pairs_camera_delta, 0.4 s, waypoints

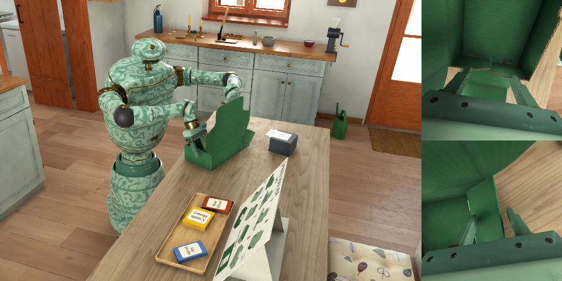R -43 52 1643, 29 93 23, -59 36 -72, 60. L 91 -48 1809, -5 87 48, -79 -33 52, 79. Base. Camera 893, 4 -88 -47

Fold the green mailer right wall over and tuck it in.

R: position x=+4 y=+19 z=+6 rotation rx=-1.8 ry=+0.9 rz=-2.2 | L: position x=+2 y=+12 z=+6 rotation rx=+1.1 ry=-0.4 rz=+0.7 grip=+2
